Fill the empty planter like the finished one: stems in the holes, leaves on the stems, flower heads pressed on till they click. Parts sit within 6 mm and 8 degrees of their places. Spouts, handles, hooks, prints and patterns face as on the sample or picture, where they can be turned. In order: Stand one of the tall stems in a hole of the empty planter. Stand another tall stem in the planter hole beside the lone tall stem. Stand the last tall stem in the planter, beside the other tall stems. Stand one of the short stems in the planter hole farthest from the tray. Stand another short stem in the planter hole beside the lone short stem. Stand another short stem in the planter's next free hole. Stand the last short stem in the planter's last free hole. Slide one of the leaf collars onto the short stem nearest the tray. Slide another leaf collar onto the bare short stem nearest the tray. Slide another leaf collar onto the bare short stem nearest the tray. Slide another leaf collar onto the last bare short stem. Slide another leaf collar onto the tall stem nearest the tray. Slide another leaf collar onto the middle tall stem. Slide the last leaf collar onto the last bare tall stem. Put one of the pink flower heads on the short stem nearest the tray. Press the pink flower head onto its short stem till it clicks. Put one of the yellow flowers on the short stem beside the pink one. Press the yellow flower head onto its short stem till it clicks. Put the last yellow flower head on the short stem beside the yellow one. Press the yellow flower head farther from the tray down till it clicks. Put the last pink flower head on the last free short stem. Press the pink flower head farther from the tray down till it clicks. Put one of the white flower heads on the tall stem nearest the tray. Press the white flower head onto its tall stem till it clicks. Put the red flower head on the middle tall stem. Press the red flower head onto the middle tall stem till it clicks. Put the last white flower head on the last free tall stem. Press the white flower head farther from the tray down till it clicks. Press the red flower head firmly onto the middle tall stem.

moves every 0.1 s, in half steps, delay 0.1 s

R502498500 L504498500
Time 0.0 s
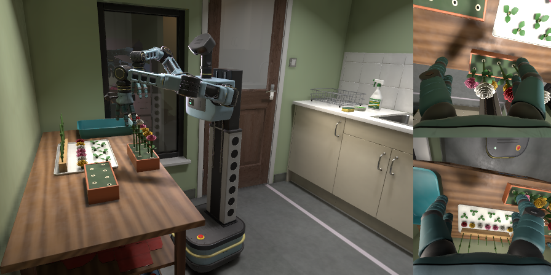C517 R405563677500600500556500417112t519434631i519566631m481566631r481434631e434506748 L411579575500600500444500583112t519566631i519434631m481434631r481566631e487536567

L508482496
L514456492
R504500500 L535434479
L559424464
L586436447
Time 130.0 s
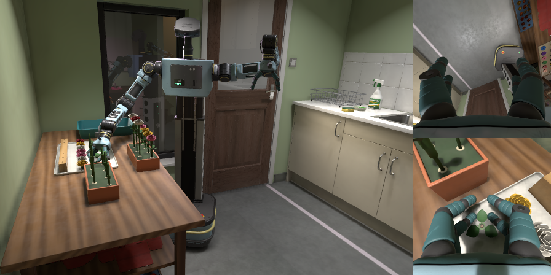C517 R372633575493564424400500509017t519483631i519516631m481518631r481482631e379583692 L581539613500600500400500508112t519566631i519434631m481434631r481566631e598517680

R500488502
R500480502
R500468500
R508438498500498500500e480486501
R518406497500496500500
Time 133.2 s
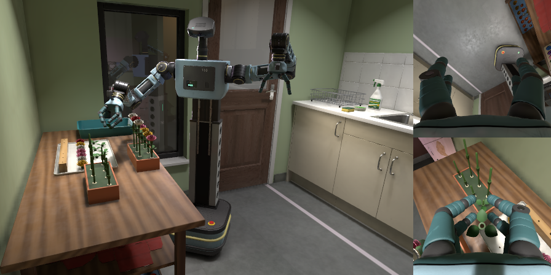C517 R391581570487564425401500517017t519483631i519516631m481518631r481482631e394573683 L585539577500600500403500526112t519566631i519434631m481434631r481566631e615518639

B530557448
B531559446
B532561444
B534564442
B535566440
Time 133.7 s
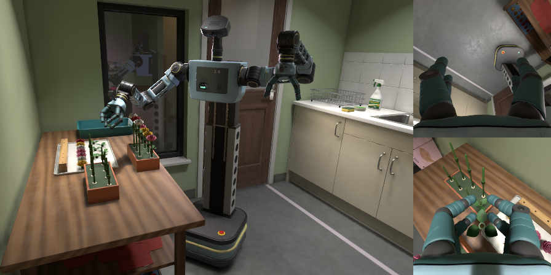C517 R391581570473564428406500535017t519483631i519516631m481518631r481482631e416573680 L584539540500600500410500544112t519566631i519434631m481434631r481566631e624518595

B536567439
B536567438
B537567437
B537568437
B536568438
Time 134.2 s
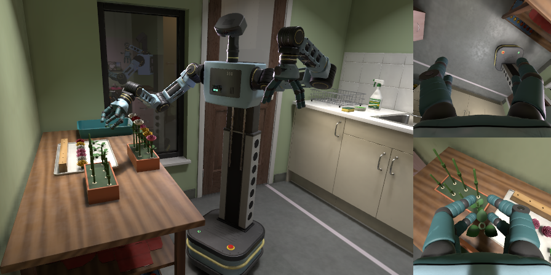C517 R392581569458564436417500555017t519483631i519516631m481518631r481482631e440573671 L572539497500600500422500563112t519566631i519434631m481434631r481566631e624518542

B536567439
B535566439
R500500504 B535565440
B533563442
B532560444
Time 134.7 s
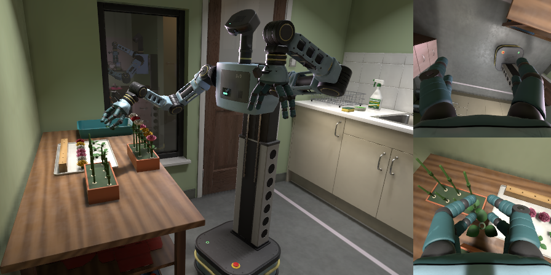C517 R392581569445564447431500573017t519483631i519516631m481518631r481482631e461573658 L552539458500600500438500579112t519566631i519434631m481434631r481566631e612518490

B531558447
B530556449
B527553452
B525549455
B523545459
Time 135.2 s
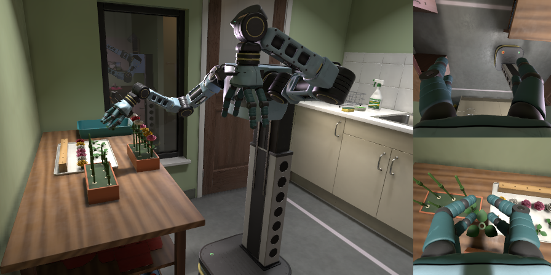C517 R391582568436564459446500584017t519483631i519516631m481518631r481482631e477573643 L527539429500600500454500589112t519566631i519434631m481434631r481566631e593518449

B521542462
B519537466
B517533470
B514528475
B511524479
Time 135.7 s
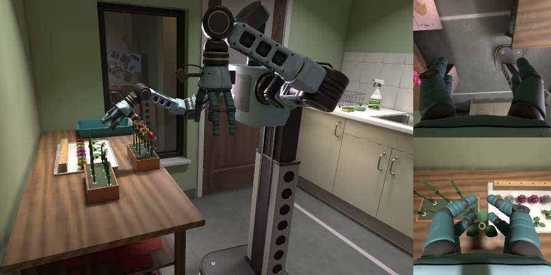C517 R391581568431564468458500591017t519483631i519516631m481518631r481482631e486573630 L507539412500600500467500594112t519566631i519434631m481434631r481566631e575518423

B509518483
B507513488
B504508493
hold
hold
